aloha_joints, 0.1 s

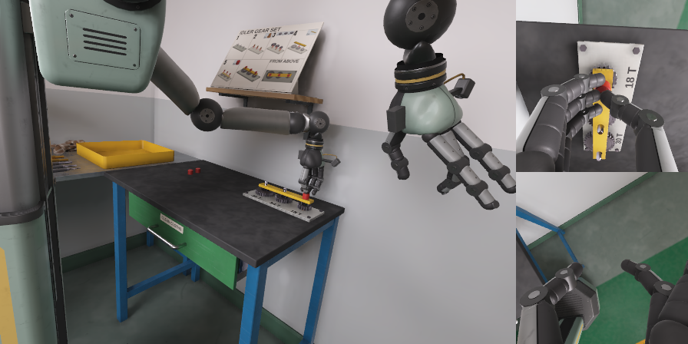R joints 119 87 -115 126 -74 -14 -137, 478 -426 1066, 42 -3 -91, -9 -100 -1, 50, tips 0 -35 145, 23 102 129, 0 33 147, -23 103 129. L joints 41 -13 -13 54 -11 -96 47, 657 24 875, 1 -1 -100, -95 -32 -1, 0, tips 0 7 141, 23 -6 144, 0 -9 144, -23 -5 144. Torso joints 815. Base. Camera 36 -644 1153, 51 82 -25, 86 -49 11
[0.719, -0.225, -0.218, 0.944, -0.185, -1.676, 0.820, 0.00, 0.000, 0.007, 0.141, 0.023, -0.006, 0.144, 0.000, -0.009, 0.144, -0.023, -0.005, 0.144, 2.069, 1.516, -2.006, 2.207, -1.284, -0.245, -2.395, 0.39, 0.000, -0.035, 0.145, 0.023, 0.102, 0.129, 0.000, 0.033, 0.147, -0.023, 0.103, 0.129, 0.815, 0.000, 0.000, 0.000]

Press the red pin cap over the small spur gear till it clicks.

[0.714, -0.224, -0.217, 0.939, -0.185, -1.672, 0.819, 0.30, 0.000, 0.029, 0.145, 0.023, -0.025, 0.147, 0.000, -0.029, 0.147, -0.023, -0.025, 0.147, 2.070, 1.519, -2.006, 2.210, -1.284, -0.246, -2.395, 0.39, 0.000, -0.034, 0.145, 0.023, 0.103, 0.129, 0.000, 0.033, 0.147, -0.023, 0.103, 0.129, 0.815, 0.000, 0.000, 0.000]
